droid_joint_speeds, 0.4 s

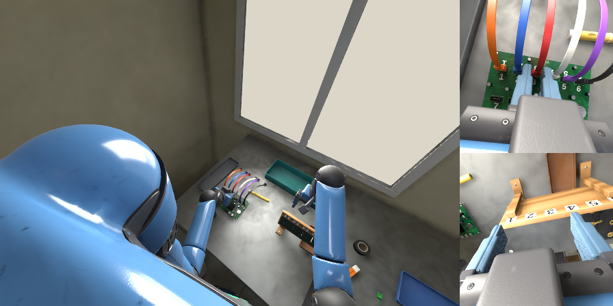R joints -29 29 84 0 -114 29, 531 36 232, 0 0 -100, 0 -100 0, 94. L joints 32 -7 88 28 -46 -43, 484 377 43, 67 2 -74, 3 -100 0, 16. Torso joints 815. Base. Camera 91 51 920, 52 44 -74, 65 -76 0

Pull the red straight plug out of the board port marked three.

[0.00, 0.00, 0.00, 0.00, 0.00, 0.00, 0.00, -0.01, 0.03, -0.06, 0.00, 0.03, 0.00, 0.83, 0.000, 0.000, 0.000, 0.000]
